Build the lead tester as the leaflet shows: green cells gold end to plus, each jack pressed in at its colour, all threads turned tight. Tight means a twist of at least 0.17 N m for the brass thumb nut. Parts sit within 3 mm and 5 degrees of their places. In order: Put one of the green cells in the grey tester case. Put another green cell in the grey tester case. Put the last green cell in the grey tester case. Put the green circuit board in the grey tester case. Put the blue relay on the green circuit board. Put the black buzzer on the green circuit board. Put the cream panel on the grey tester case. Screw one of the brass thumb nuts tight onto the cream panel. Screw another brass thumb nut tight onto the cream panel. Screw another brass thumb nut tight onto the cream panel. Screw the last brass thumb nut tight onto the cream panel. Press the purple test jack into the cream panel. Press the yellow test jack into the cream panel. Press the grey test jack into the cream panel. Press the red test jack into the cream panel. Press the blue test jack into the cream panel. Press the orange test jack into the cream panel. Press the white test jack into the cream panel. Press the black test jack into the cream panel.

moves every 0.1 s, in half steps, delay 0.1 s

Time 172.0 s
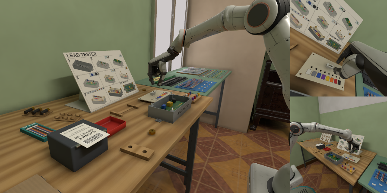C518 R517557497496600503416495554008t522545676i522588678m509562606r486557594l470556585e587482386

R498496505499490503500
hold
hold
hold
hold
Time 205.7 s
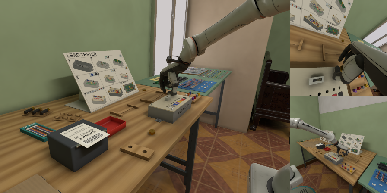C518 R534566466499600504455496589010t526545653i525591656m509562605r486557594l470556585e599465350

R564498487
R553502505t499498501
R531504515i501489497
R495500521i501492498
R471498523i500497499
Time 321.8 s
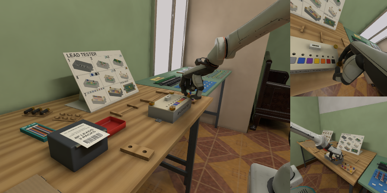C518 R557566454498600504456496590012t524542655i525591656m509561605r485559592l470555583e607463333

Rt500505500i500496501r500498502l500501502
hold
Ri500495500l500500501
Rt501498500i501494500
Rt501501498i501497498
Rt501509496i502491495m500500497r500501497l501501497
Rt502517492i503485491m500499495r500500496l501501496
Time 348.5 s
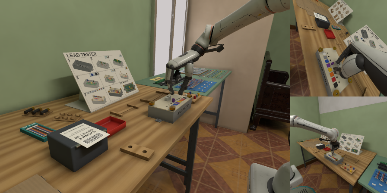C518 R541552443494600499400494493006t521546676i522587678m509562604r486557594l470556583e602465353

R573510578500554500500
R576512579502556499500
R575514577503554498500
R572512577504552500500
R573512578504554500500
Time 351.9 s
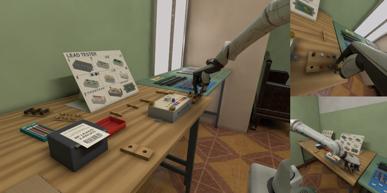C518 R582570492497600505457494590006t521546676i522587678m509562605r486557594l470555585e606469365

Rt500502500i500498500
Rt500505500i500496500
Ri500496500
Rt500499500i500496500
Ri500496500
Ri501495500
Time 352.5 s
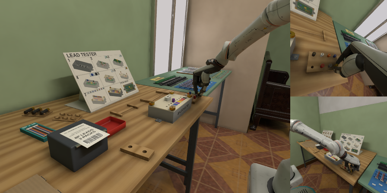C518 R582570492497600505457494590002t521548677i522582678m509562605r486557594l470555585e606469365

Rt500499500i500497500
Rt500505499i500497499r500500499l500500499
Rt501509498i501494498m500500496r500501496l500501497
Rt501511497i501492496r500500496l501501496
Ri502491497m500500495r500500496l501501496
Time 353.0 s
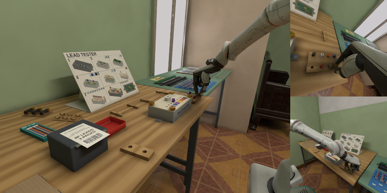C518 R582570493497600505457494590000t521549676i523580678m509562603r486557592l470556583e606469365

Rt501509498i502490497m500500495r500500496l501501496
Rr500500496
Rm500500496r500501496l500501497
Rm500500496r500501496l500501497
R501496497t501511497i502488496m500500496r500501496l500501497
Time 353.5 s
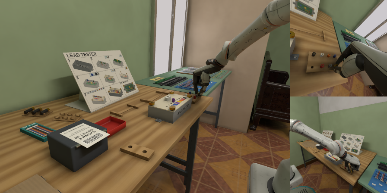C518 R582570493497600505457494590000t521550676i523579678m509562596r486557586l470557577e606469365

R501482497t502518494i503481492m500500496r499501496l500501497
R498464497t502520494i503480492m500501496l500501497
R491444489500502500500t502521493i503479492r499502498
R480432477500504500500m500501497r500502498
R460438453502504499500
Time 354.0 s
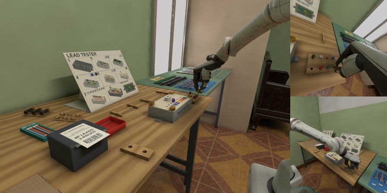C518 R580559490497600505458494591000t521551676i523579678m509563590r486560580l469559573e606467359

R443458433500504500500r500502499
R432478423500504500500
R431490421499504498500
R428494419497504499500
R429494421498504501500
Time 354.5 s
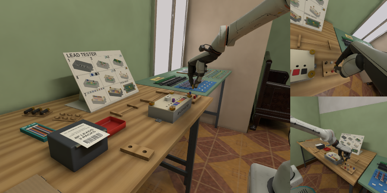C518 R565553472498600507462493592000t521551676i523579678m509564589r486561580l469559572e605463340

R429496421498504501500
R430496422498504501500
R431496421498504501500
R434496427497504502500
R443500438497504502500
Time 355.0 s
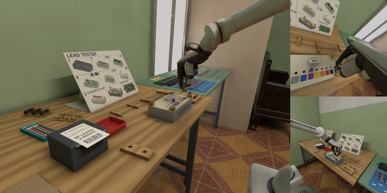C518 R546551451498600507466493594000t521551676i523579678m509564589r486561580l469559572e611463327

R453506448
R470514466498502501500
R485520481
R494514494
hold
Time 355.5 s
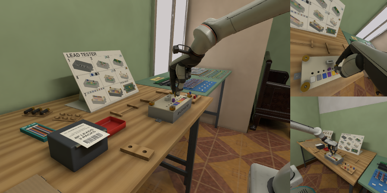C518 R537555440498600507469493595000t521551676i523579678m509564589r486561580l469559572e613464326

R500500500498500501500
hold
hold
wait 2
R503498501
hold
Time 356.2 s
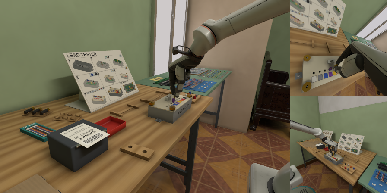C518 R536555440498600506468494595000t521551676i523579678m509564589r486561580l469559572e613463327

hold
R500500500
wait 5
R502506499494500497500
R503512496488500495500
R501510497491500496500
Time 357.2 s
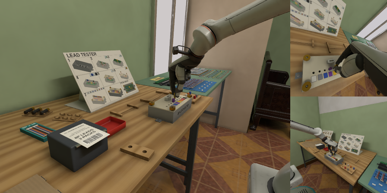C518 R537556440499600503468497595000t521551676i523579678m509564589r486561580l469559572e611463328

R502506499
R503504501
R502506503
R502504503t504520493
R501504502
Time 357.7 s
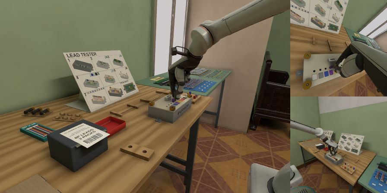C518 R537558440501600500468500595000t521551676i523579678m509564589r486561580l469559572e610463330

R502504499
R500506496
hold
R501504497
hold
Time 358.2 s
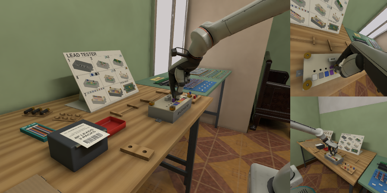C518 R537558440500600500468500595000t522551676i523579678m509564589r486561580l469559572e610463330

hold
R501508497t504531488i506469485m500500501
R503512496t505542481i508459478
R503514496t506542480i509458477
R503516496
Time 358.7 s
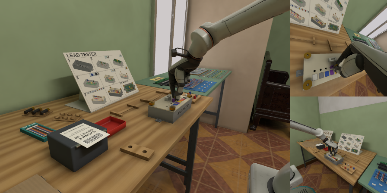C518 R537559440500600501468499595000t521552676i523578678m509564590r486561580l469559572e610463329

R503518496t507542481m500500499
R503520496
R503520496
hold
hold
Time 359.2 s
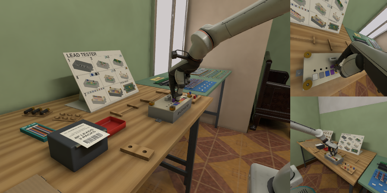C518 R537560440500600501468499595000t521552676i523578678m509564589r486561580l469559572e610463330

R501506497t503522492i504478491
R500498500t500499500i500499500
R500496500i500501500
Rt500499500i500501500
R502496499t500499499i500501499
R502494499t501498499i500502499
